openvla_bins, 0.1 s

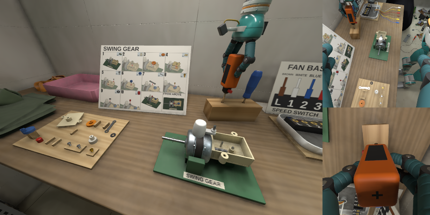R 249 -127 371, 1 84 54, 0 -54 84, 36, tips 0 -26 145, 12 27 146, -12 26 147. L -199 -253 127, 82 52 25, -9 55 -83, 126, tips 0 75 145, 12 -74 147, -12 -74 147. Base. Head 5 32. Camera 287, 0 -85 -53

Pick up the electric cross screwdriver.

128 118 122 128 128 128 42 128 128 128 128 128 128 128 128 128 128 128 128 128 128 128 255 128 128 128 128 128 128 128 128 128 128 128 128 128 128
